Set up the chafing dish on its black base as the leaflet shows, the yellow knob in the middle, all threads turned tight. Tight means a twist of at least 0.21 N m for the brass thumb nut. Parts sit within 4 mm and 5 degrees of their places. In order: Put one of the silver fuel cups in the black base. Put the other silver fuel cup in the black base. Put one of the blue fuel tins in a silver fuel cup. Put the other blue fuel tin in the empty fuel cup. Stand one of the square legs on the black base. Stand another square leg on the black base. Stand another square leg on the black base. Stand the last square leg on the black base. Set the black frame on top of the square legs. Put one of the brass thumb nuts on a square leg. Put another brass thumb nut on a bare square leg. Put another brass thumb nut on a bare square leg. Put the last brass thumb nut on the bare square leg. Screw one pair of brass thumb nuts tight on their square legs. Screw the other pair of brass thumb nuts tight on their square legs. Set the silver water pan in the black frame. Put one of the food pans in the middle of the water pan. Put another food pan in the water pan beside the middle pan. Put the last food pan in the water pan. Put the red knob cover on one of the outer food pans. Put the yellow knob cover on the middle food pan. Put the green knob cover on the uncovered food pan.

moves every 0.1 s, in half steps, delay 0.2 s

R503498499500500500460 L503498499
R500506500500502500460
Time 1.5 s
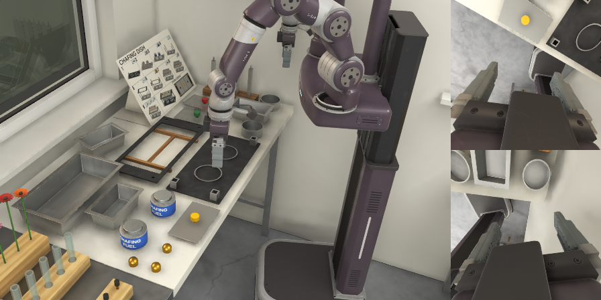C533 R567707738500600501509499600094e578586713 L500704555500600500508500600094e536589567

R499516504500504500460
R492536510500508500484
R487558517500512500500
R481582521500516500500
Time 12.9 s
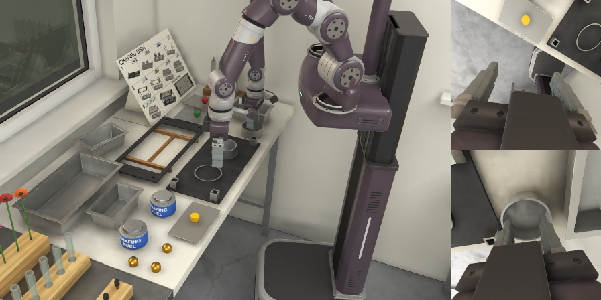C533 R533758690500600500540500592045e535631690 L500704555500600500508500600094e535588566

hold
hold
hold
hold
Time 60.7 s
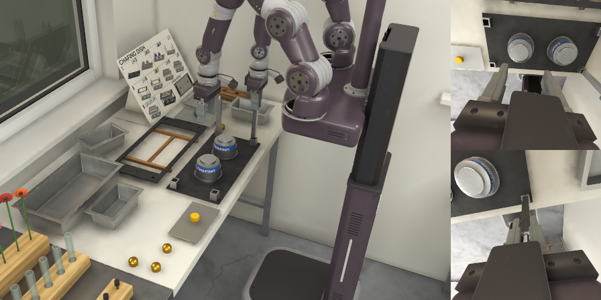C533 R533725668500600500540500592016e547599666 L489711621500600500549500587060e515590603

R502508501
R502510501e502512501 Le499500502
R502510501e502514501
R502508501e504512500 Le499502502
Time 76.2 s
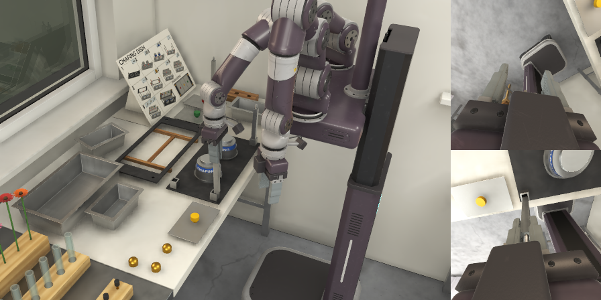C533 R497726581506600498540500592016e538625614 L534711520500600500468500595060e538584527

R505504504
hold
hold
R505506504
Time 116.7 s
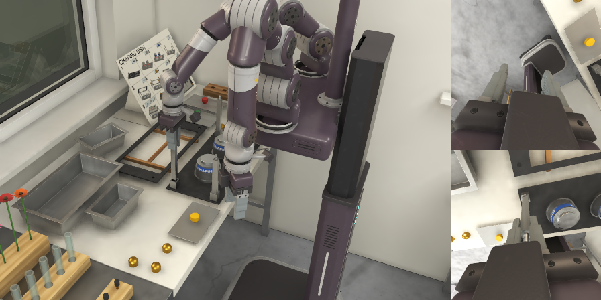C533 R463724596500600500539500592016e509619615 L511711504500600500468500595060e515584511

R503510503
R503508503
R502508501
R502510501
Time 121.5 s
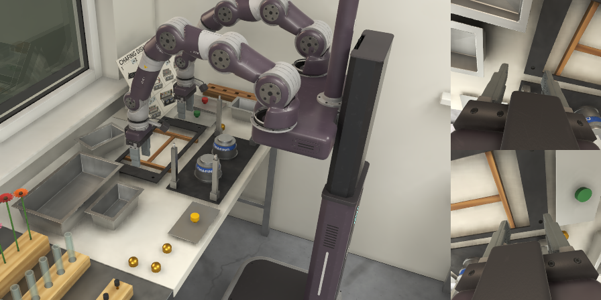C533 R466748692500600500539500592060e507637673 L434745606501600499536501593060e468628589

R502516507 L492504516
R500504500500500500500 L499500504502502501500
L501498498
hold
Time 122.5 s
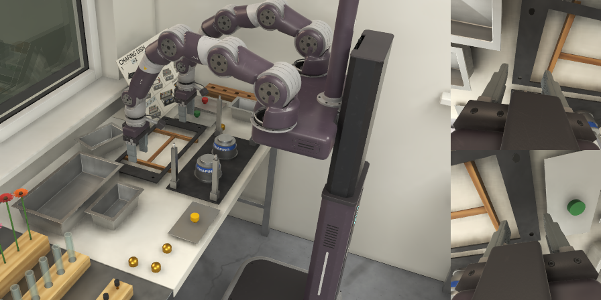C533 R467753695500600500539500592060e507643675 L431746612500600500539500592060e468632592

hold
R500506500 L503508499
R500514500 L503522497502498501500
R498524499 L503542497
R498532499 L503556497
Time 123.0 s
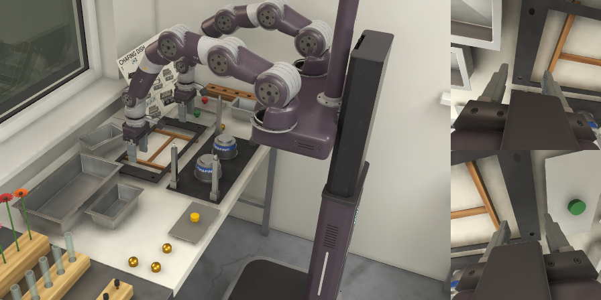C533 R466754695500600500539500592060e507644675 L431748612500600500539500592060e468634592

R498534499 L503564497
R500532500 L503560499
R500526500 L503548499
R503520499 L503530499
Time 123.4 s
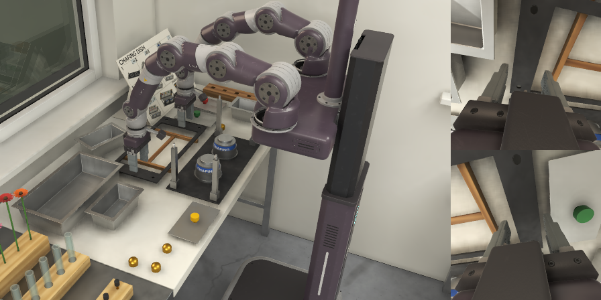C533 R466761696500600500539500592060e507652675 L432759611500600500538500592060e467646592

R503510499 L501514498
hold
hold
hold
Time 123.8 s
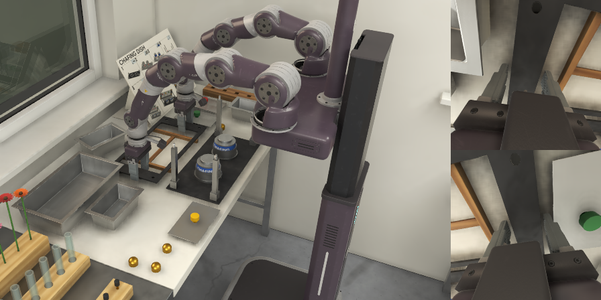C533 R466765696500600500539500592060e507655675 L432765611500600500538500592060e467651592

L503498499
R501496498499500502484 L503498499500500500484
hold
R503498499
hold
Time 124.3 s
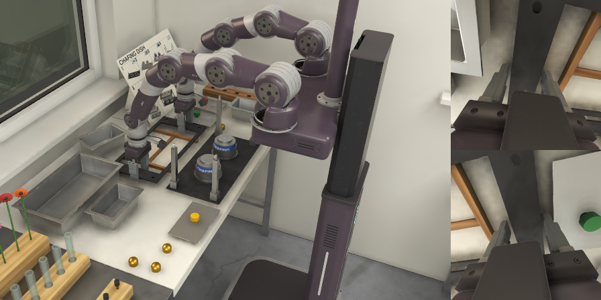C533 R465764696499600500539501592060e507654675 L432765611500600500538500592048e467651592

hold
L502498501500500500495
R501496498 L502496501
R501490498 L502488501
R501478498 L502478501
R501458498 L502458501
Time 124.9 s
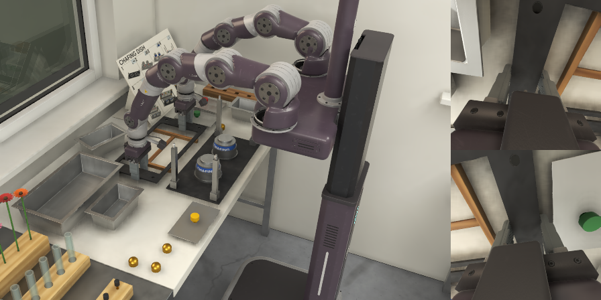C533 R466765696499600500539501592048e507654675 L432765611500600500538500592048e467650592

R503438497 L504440500
R503418497 L503418499
R501404496 L503404499
R501398498 L502396501
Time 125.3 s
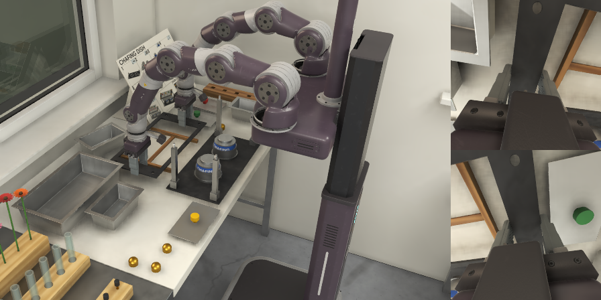C533 R466758696499600500539501592048e507647675 L432759611500600500539500592048e467643592

R503396499501500498500 L504396500
R506396496 L507396498
R512398492 L513398494
R527404480 L528404483
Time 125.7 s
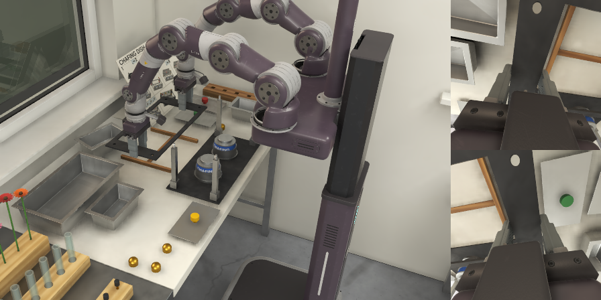C533 R466736696499600500539500592048e510625674 L432736611500600500538500592048e471621590

R546414470 L545414472
R563430458 L564430462
R576446452 L575448456
R582464448 L583466450500500500500
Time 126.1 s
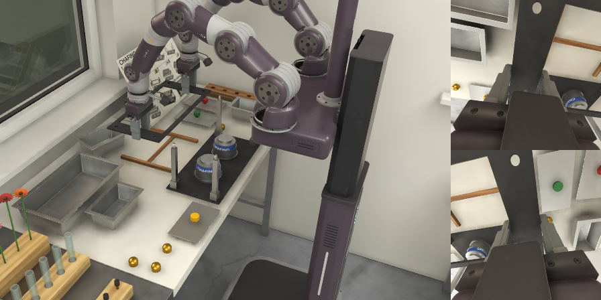C533 R471719693499600500539500592048e515612671 L437720608500600500539500592048e476608587

R585478447 L586478449
R585492445 L586492447
R583502446 L583502450
R572510452 L572512457
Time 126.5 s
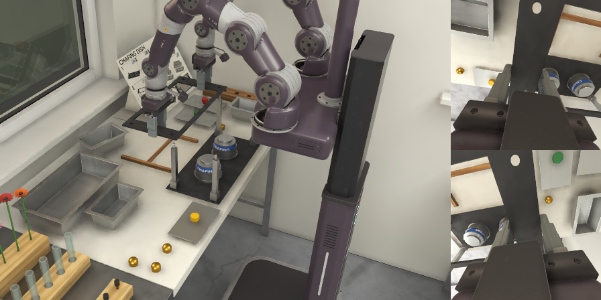C533 R486712683499600501539500592048e525598665 L452713598499600501539500592048e484594582

R557516462 L558516466
R537518476 L538518478
R520514486 L521514489
R509508493 L510508497
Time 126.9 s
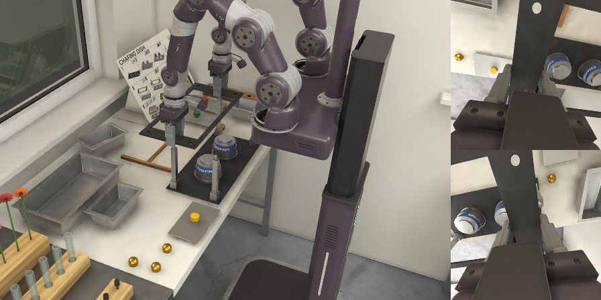C533 R502715673500600500540500592048e530595660 L467715588499600500539500592048e487591579

hold
hold
hold
B496498500
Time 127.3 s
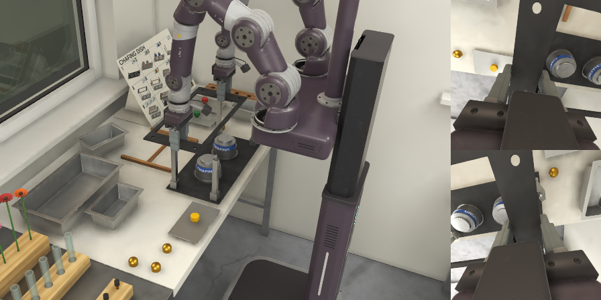C533 R503717672500600500540500592048e529595660 L469717587500600500539500592048e486592579

B485493500
B472486500
B465482500
B467483500
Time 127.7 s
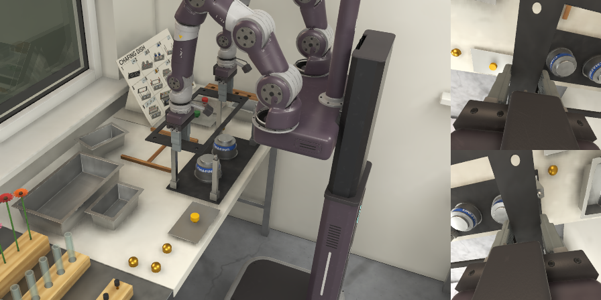C533 R508717672501600500540499592048e536595661 L473718587501600500539500592048e493592579

B479489500
hold
hold
hold
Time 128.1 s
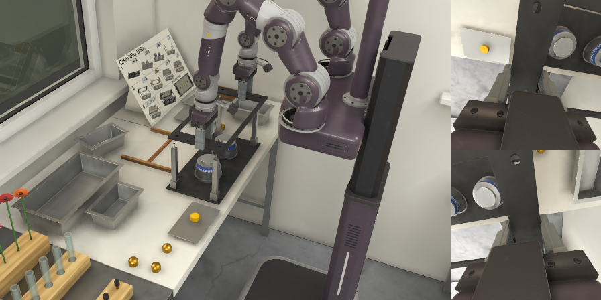C533 R523716673499600500540500592048e546595662 L488716588499600500539501592048e503592580

hold
hold
hold
hold
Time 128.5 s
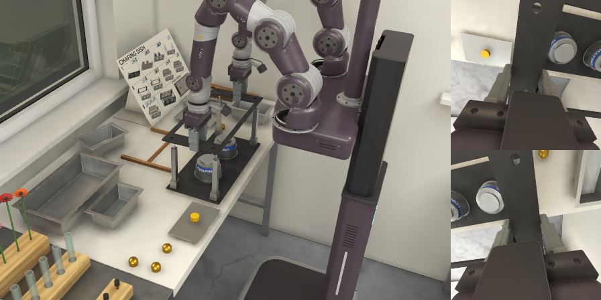C533 R519717673501600500540500592048e546595661 L485717588500600500539500592048e503592580

L499498502
hold
hold
hold
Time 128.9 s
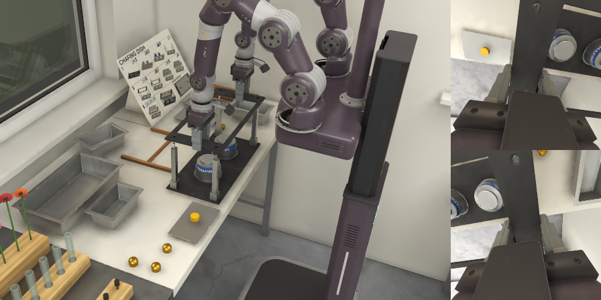C533 R520717673500600500540500592048e546595662 L485717588500600500539500592048e503592580

R501498496 L504500500
R499504497 L502504501
R496508499 L499508502
R496508499 L499508502
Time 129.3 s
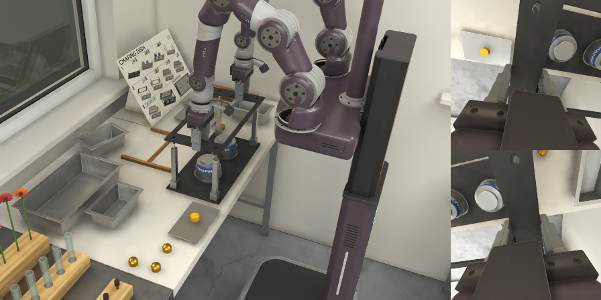C533 R520717673500600500539500592048e546595661 L485718588500600500539500592048e503592580

R497508497 L500508500
R499508497 L502508501
R501508496 L504508501
R501508498 L504508501
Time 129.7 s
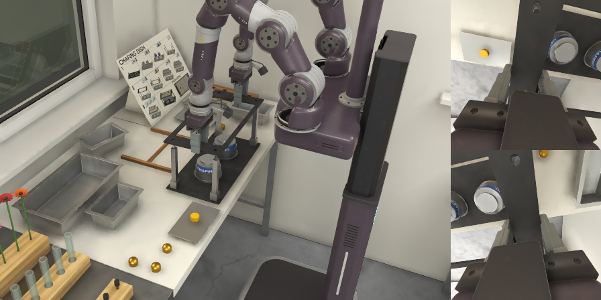C533 R519720673500600500539500592048e544598662 L485720588500600500539500592048e501595581

R501508498 L502510501
R499508497 L502510501
R501508496 L502508501
R501508498 L502510501
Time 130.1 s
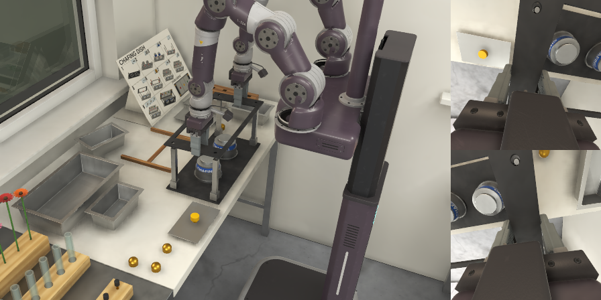C533 R519722673501600500539500592048e543600663 L485722588500600500539500592048e500597581

R501510498 L502512501
R499510497 L502512501
R503498499500500500500 L503500499500500500500
L502500501
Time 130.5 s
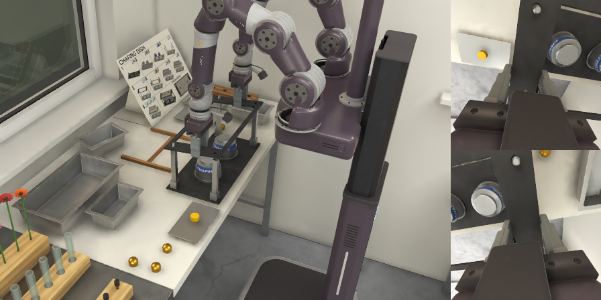C533 R519723673500600500539500592048e542601663 L485724588500600500539500592048e499598582

hold
hold
hold
hold
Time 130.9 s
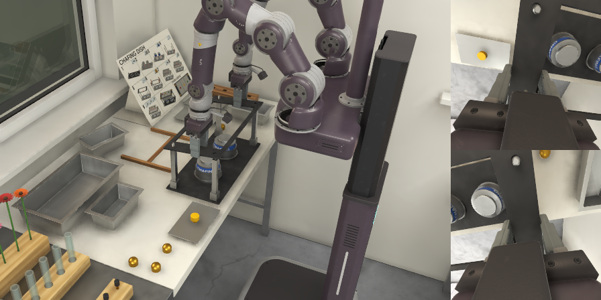C533 R519723673500600500539500592048e542601663 L485724588500600500539500592048e499598582

R501498496 L504496500
R503496497499500502500 L504496500
L506496500502500501500
R503496497
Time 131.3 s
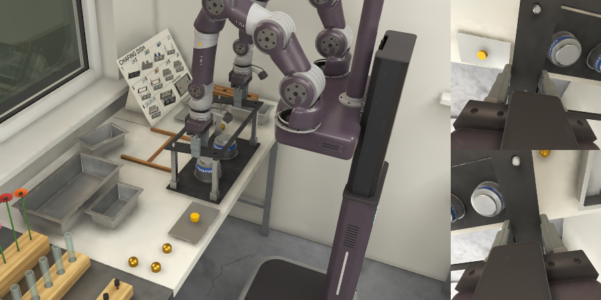C533 R519723673500600500539500592048e542601663 L485724588500600500539500592048e499598582

hold
R501500498 L502500501
R501504498 L501504503
R501506498 L504508501
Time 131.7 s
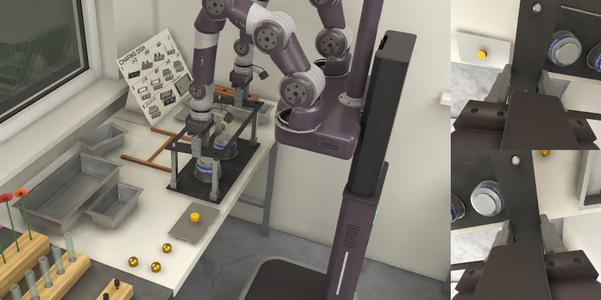C533 R520723673500600500539500592048e542601663 L485724588500600500539500592048e499598582

R501508496 L504508501
R501506496 L504506501
R501504496501500498511 L502504501499500497511
L504502501
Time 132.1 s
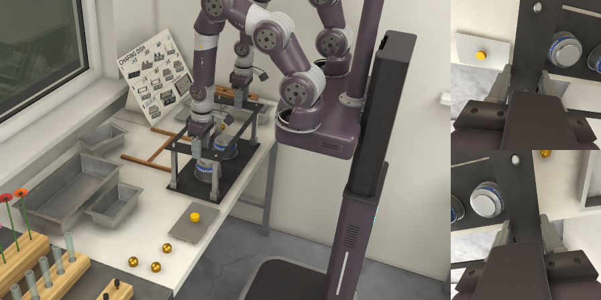C533 R519725673499600500539500592049e541602663 L485725588499600501539500592049e498599582

hold
hold
hold
hold
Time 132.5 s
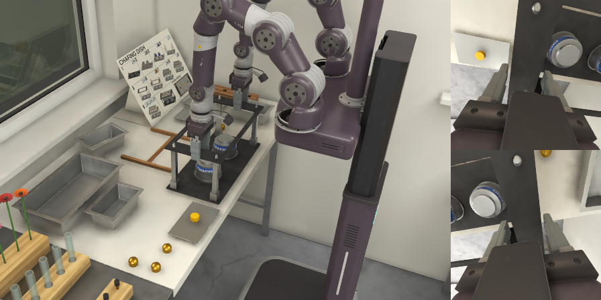C533 R519725672500600501539500592060e541602663 L485726588500600500538500592060e498600582

hold
hold
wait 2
R503486499 L503484499
R504474501 L503468499
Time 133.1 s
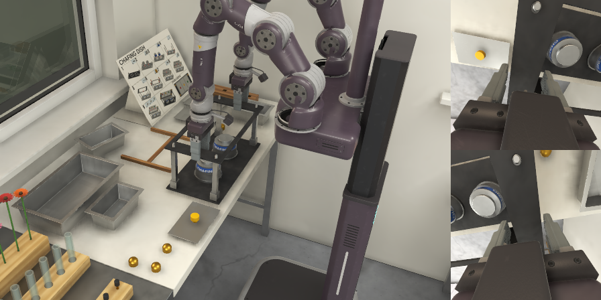C533 R519725672500600500539500592060e541602663 L486726588500600500538500592060e498600582

R506458511499490502500 L501448487
R507450526500474504486 L494440470500500500486
R508452546500450506500 L482456440
R506466562501432509500 L474486411
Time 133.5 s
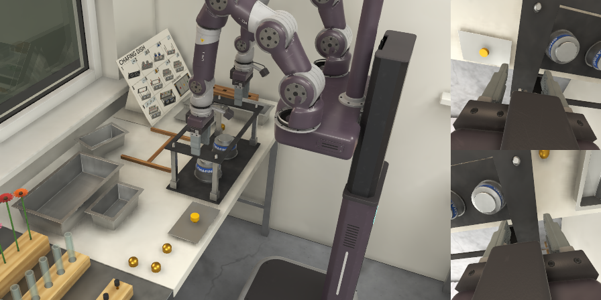C533 R520718675498600500531500595045e546596663 L485717586500600500539500592048e503592578

R498482566500420511500 L467518389
R489496562500416511500 L464542381
R477510553498416510500 L466558380
R468520545496418511500 L468566383
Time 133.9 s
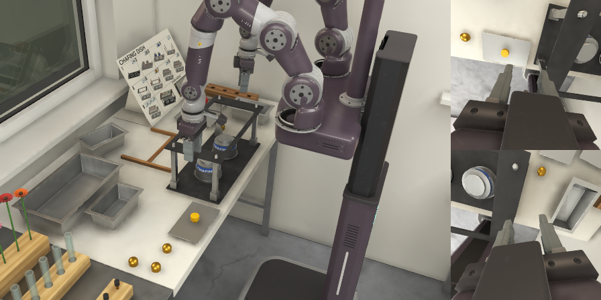C533 R520713688491600497478501598046e552595670 L478719566500600501539499592046e497594563

R456536537494418511500 L469574385
R448550529494418511500 L470578388
R443574519495426509500 L470584392
R446590512495436507500 L472588399
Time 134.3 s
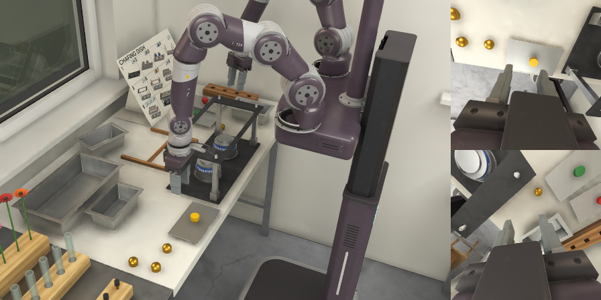C533 R513719696489599489433501574046e550602677 L472732545501600501538499592046e489604549

R462592505496456505500 L476586412
R478582502499474504500 L482578429
R491560501 L491560456
R498538499 L498542478
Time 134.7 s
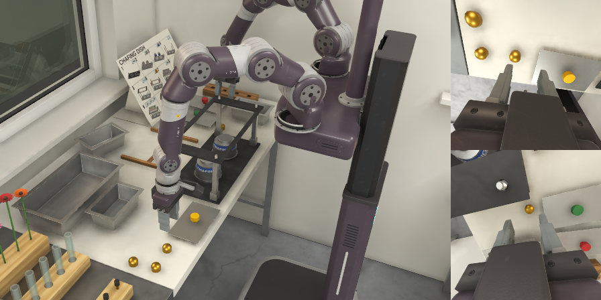C533 R503739698492598480409501541046e539626685 L465751525501600501539499592046e483626531

R502518501500500500500 L499520491
R502506501500500500500 L501506498
R502500501
hold
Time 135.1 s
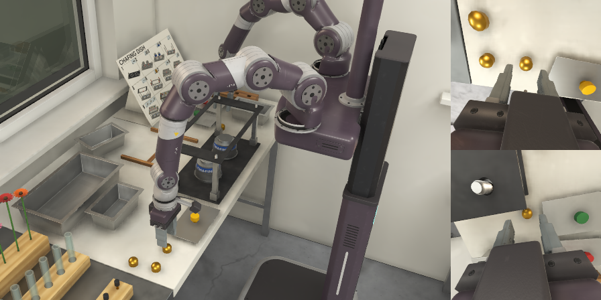C533 R502744698492598480408501540046e538630686 L464757522500600501539499592046e483632528

hold
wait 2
R504498501
hold
hold
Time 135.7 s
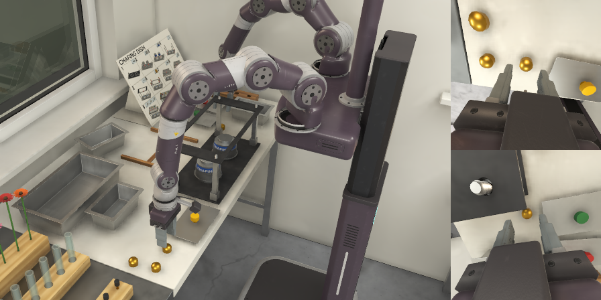C533 R502744698492598481408500540046e538630685 L464757522500600500538500592046e483632529

R502500501
hold
L504502501
L504510501500502500500
L504524501
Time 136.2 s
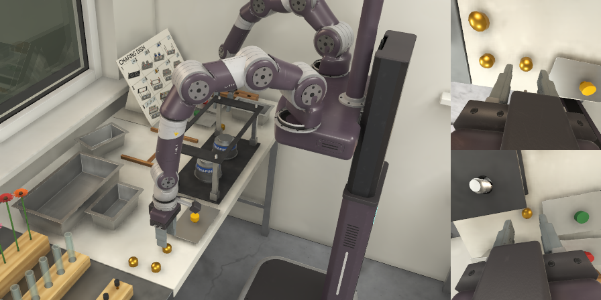C533 R502744699492598481408500540046e538630686 L464757522500600500538500592046e483632529

L504540501
L502544501
L502534501
L502518501
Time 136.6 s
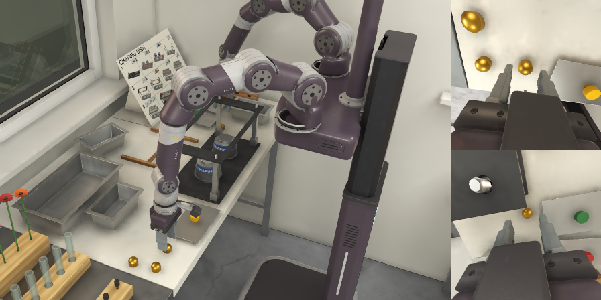C533 R502744699492598481408500540046e538630686 L465764522500600500539499592046e482640528

hold
hold
R502498501
hold
